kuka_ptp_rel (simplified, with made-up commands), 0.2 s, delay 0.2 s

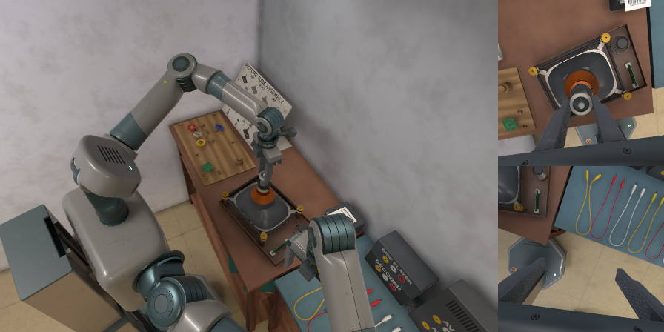R joints 124 76 -81 129 -55 115 -118, 348 -400 379, 0 0 -100, 0 -100 0, 128. L joints 114 15 -103 98 112 -81 63, 558 0 263, 0 0 -100, -26 -97 0, 39. Torso joints 635. Base. Camera 54 -508 1144, 42 50 -76, 78 -63 2

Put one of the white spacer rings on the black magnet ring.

L: PTP_REL {A1 -1.19, A2 -0.10, A3 -0.58, A4 0.55, A5 -1.36, A6 0.98, A7 0.66}
L: GRIP(32.6)
